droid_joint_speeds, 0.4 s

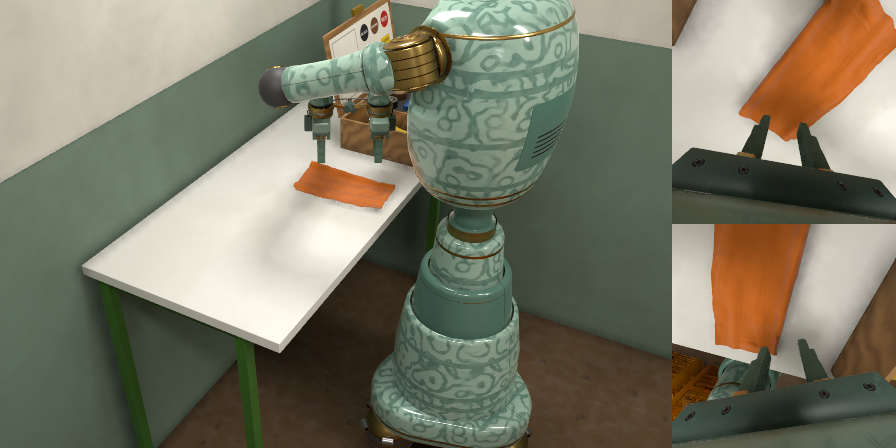R joints 60 14 -93 102 89 -103 77, 318 6 89, -3 3 -100, 70 -71 -4, 39. L joints 75 26 -103 92 96 -85 -39, 432 111 88, 0 2 -100, -71 70 1, 38. Torso joints 421. Base. Camera -809 1352 1075, 57 -59 -57, -72 -69 0

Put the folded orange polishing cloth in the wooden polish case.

[0.08, -0.09, 0.00, -0.12, 0.07, -0.06, -0.66, 0.59, 0.02, 0.22, -0.04, 0.34, -0.09, 0.04, 0.77, 0.61, 0.000, 0.000, 0.000, 0.000]
